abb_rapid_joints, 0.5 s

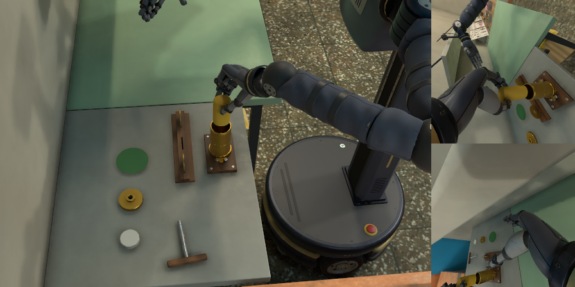R joints 38 34 -27 105 -117 58 -93, 601 -81 253, 7 96 -29, 91 -18 -38, 96, tips 15 -12 123, 21 106 124, 4 106 125, -13 107 122, -28 104 102. L joints 95 77 -102 126 94 -35 -58, 477 218 198, 56 -1 -83, 2 100 -1, 30, tips 15 -25 124, 23 -70 125, 7 -70 125, -10 -43 56, -22 -42 51. Torso joints 722. Camera 593 1014 1057, -8 -62 -78, -99 11 1
T_ROB_R: MoveAbsJ [37.6,33.9,-27.2,105.0,-117.4,58.0,-93.2], vmax, fine, tool0;
T_ROB_R: g_MoveTo 96.0;
T_ROB_R: Set_thumb [14.9,-12.0,123.1];
T_ROB_R: Set_index [21.1,105.6,124.2];
T_ROB_R: Set_middle [3.9,106.3,125.3];
T_ROB_R: Set_ring [-12.5,106.7,121.6];
T_ROB_R: Set_little [-28.1,104.3,102.2];
T_ROB_L: MoveAbsJ [94.6,77.1,-102.0,125.6,94.2,-34.9,-58.3], vmax, fine, tool0;
T_ROB_L: g_MoveTo 30.1;
T_ROB_L: Set_thumb [15.2,-24.6,124.0];
T_ROB_L: Set_index [23.4,-69.7,125.5];
T_ROB_L: Set_middle [6.6,-69.7,124.8];
T_ROB_L: Set_ring [-10.0,-43.2,55.8];
T_ROB_L: Set_little [-21.7,-41.5,51.4];
Set_torso [721.8];

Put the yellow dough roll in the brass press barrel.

T_ROB_R: MoveAbsJ [37.1,33.9,-27.2,104.9,-117.4,57.6,-93.5], vmax, fine, tool0;
T_ROB_L: MoveAbsJ [91.8,75.6,-105.0,124.1,90.7,-31.2,-58.3], vmax, fine, tool0;
T_ROB_L: g_MoveTo 15.4;
T_ROB_L: Set_thumb [16.0,-34.7,121.9];
T_ROB_L: Set_index [22.7,-64.9,124.4];
T_ROB_L: Set_middle [6.4,-65.3,123.5];
T_ROB_L: Set_ring [-10.3,-42.7,55.9];
T_ROB_L: Set_little [-21.0,-40.6,52.3];
Set_torso [725.6];
